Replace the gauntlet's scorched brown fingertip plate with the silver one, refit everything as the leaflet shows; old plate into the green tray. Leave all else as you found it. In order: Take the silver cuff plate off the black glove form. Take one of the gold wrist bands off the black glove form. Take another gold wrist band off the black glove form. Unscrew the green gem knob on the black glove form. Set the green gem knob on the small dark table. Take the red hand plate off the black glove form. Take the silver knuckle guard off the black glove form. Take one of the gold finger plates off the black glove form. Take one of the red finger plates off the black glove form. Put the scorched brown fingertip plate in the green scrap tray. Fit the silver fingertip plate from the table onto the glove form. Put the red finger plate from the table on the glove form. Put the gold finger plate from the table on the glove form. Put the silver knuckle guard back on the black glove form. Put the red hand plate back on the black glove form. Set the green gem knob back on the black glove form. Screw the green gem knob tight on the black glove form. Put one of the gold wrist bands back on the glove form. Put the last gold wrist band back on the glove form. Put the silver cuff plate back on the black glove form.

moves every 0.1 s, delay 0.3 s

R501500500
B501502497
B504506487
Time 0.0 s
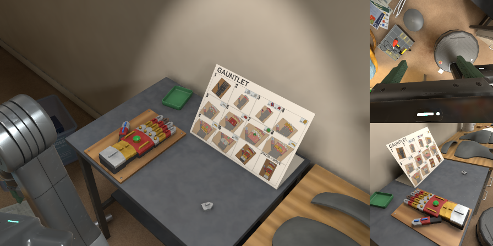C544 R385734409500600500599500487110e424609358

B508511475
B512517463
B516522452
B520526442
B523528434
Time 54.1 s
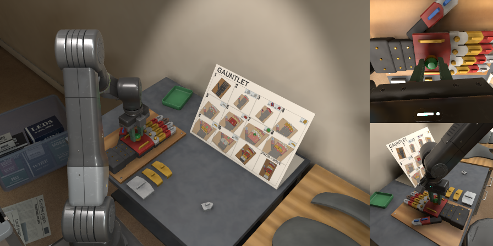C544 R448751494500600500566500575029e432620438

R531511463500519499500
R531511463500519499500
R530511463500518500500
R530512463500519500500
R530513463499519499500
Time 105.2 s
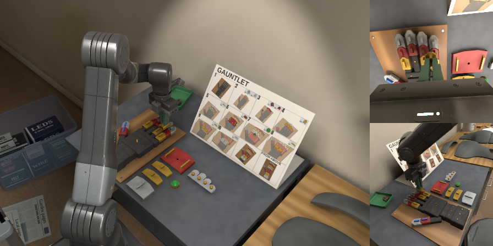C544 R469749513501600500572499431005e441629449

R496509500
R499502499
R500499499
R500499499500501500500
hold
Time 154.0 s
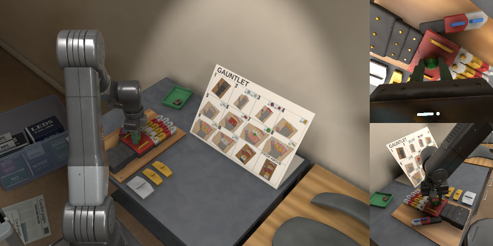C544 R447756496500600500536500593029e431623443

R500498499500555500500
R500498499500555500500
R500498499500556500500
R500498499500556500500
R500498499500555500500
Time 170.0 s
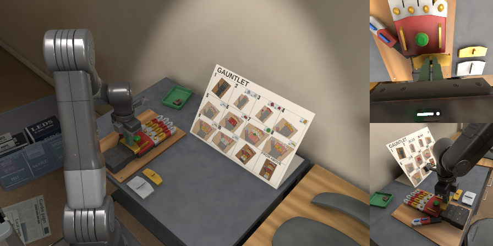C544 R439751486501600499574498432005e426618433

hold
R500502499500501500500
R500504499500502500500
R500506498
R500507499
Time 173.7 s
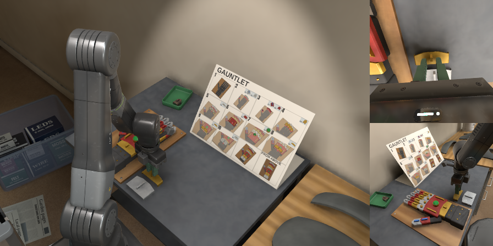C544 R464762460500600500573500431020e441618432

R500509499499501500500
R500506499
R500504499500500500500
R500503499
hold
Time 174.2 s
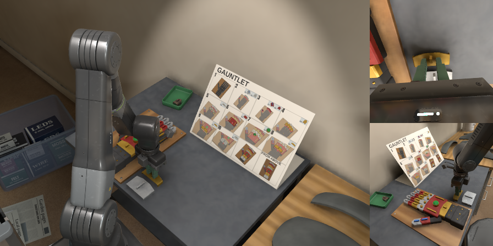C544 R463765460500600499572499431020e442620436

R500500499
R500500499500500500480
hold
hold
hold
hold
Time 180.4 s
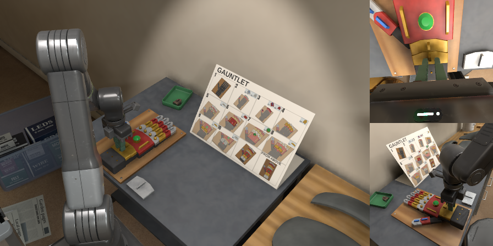C544 R435751479500600499572499431014e425615428

R524511461
R523513461
R522515463
R520516466501500499500
R515515474
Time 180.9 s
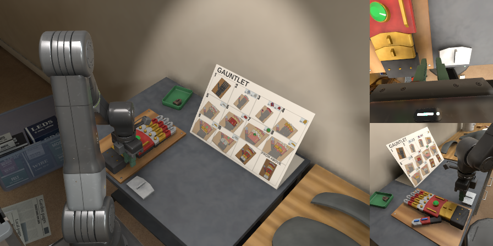C544 R447754460500600499572500431020e431613423

R509512484
R504507493
hold
hold
hold
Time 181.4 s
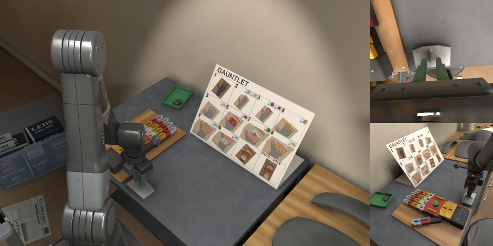C544 R454761448500600500572500431020e435614427

R500505500
R500510500500501501500
R499510499
R500506499
R500504499
R500503500
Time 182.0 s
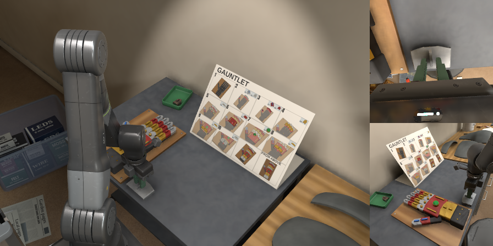C544 R453764448500600500572500430020e436617431

R500502500
hold
hold
R500500499500500500480
hold
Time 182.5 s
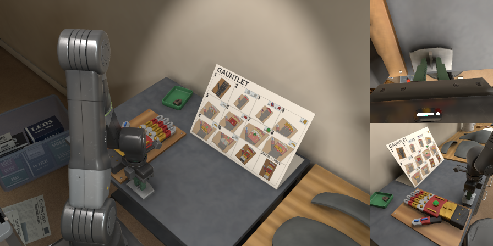C544 R453766448500600500572500430020e436618433

hold
hold
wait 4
R500494499
R499486500
R495475504
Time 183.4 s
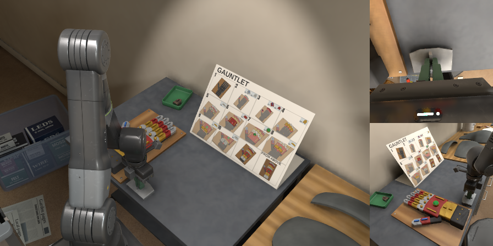C544 R453766448500600500572500430005e436618433

R490467509
R482467518
R474474526
R468484532
R466491534500499501500
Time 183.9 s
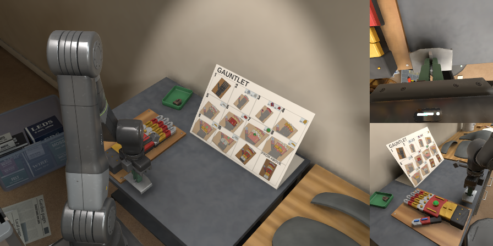C544 R450754451500600500572500430005e432611417

R465496534
R467500532
R475505524
R485507515
R494505507
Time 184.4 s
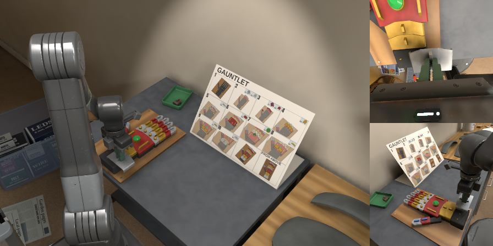C544 R432748469500600500572500431005e424612420

hold
hold
hold
R500501499
R501504500
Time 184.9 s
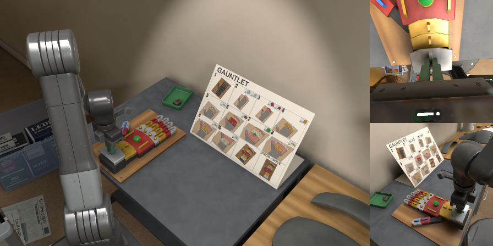C544 R427750475499600500572500431005e421614425

R501506500
R501507499
R500507499500500499500
R501507499
R501506499
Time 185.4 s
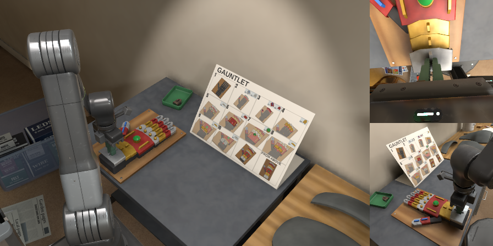C544 R427752475499600500572500431005e421615427

R501506500
R501508500500500500500
R501510500
hold
R501510500
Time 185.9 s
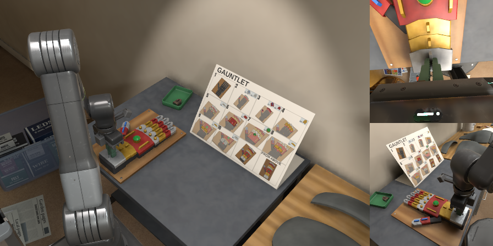C544 R427754475500600500572500431005e420616429

hold
hold
R501505500
R501502500500500500510
R501501500500500500509
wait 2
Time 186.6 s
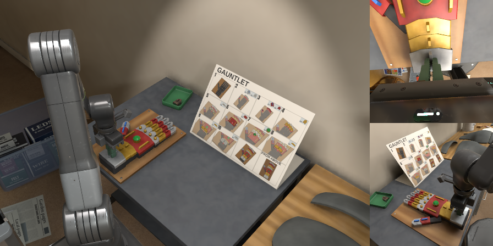C544 R427754475500600500572500431005e420616429

hold
hold
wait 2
R501489499
R501477497500500500540
R501466488500500500540
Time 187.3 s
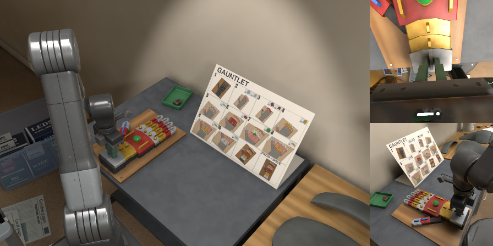C544 R427754475500600499572500431014e420616429

R501462479500500500540
R501463470500500500540
R501469466500500500538
R502478470
R502487479
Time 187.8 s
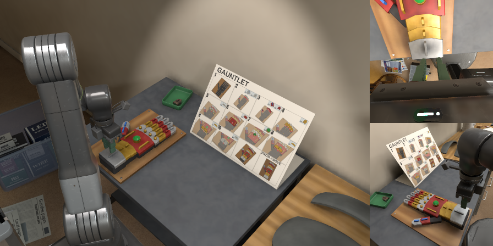C544 R427738467500600500573500431044e425608408

R501494489
hold
hold
hold
hold
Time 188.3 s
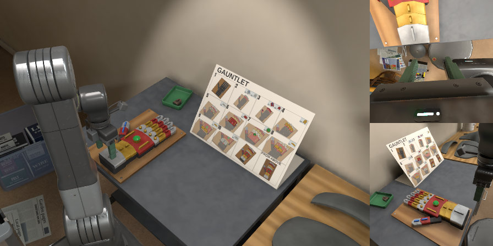C544 R427731457500600500573500431060e428605393

hold
hold
hold
hold
hold
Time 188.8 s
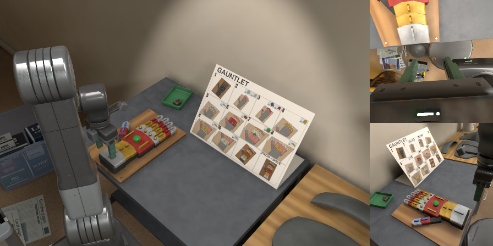C544 R427731457500600500572500431060e428605394

hold
hold
hold
hold
hold
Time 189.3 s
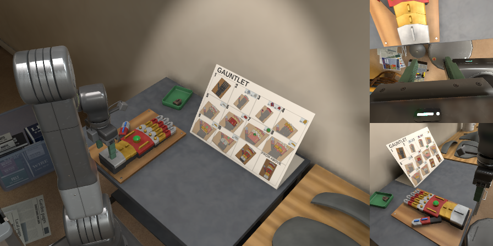C544 R427731457500600500572500431060e428605394

done
